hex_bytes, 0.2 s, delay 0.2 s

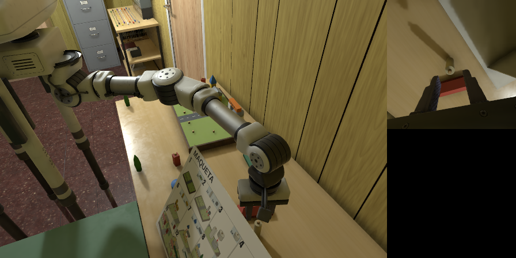R 126 583 360, 0 100 1, -100 0 -1, 40. Base. Camera 686, -5 62 78, 100 8 0

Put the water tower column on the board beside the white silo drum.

8047F780F800800800A23800800800
